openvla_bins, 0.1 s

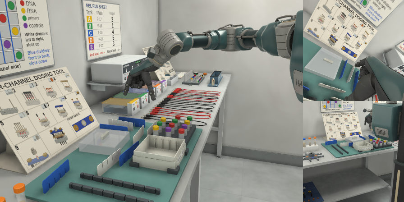R -47 -23 967, -4 96 29, -90 -16 41, 72, tips 15 -12 123, 16 105 124, 6 43 74, -10 40 66, -21 39 60. Camera 439, -2 -96 -28

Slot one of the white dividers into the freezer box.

127 129 128 130 127 127 190 128 128 128 128 128 128 128 128 128 128 128 128 128 128 128
